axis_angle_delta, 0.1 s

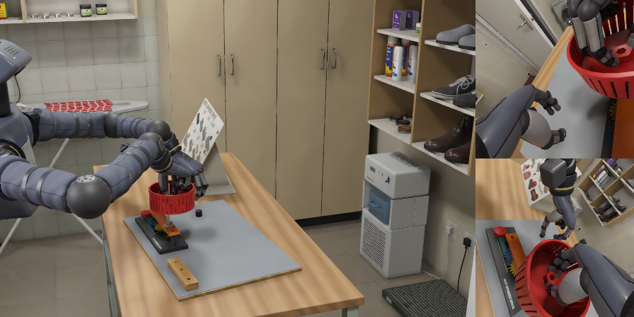R 512 -95 158, 1 0 -100, 64 77 0, 14, tips 15 31 124, 24 62 125, 6 59 125, -10 42 56, -22 42 51. L 577 43 113, 0 0 -100, -87 49 0, 33, tips 15 -23 125, 24 -70 125, 6 -70 125, -10 -40 66, -22 -39 59. Base. Camera 399 -1708 828, 18 93 -32, 98 -19 -1

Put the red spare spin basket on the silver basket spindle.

right position: -1.4 1.6 -1.1; rotation: 0.06 0.47 0.88 1.5; gripper: 0.1; thumb: 0.2 1.5 -0.5; index: -0.2 -0.8 -0.2; middle: 0.0 -0.6 -0.3; ring: 0.0 0.0 0.0; little: 0.0 0.0 0.0
left position: 0.0 0.0 0.0; gripper: 3.3; thumb: 0.0 0.1 0.0; index: 0.0 0.0 0.0; middle: 0.0 0.0 0.0; ring: 0.0 0.0 0.0; little: 0.0 0.0 0.0
base: 0.0 0.0 0.0
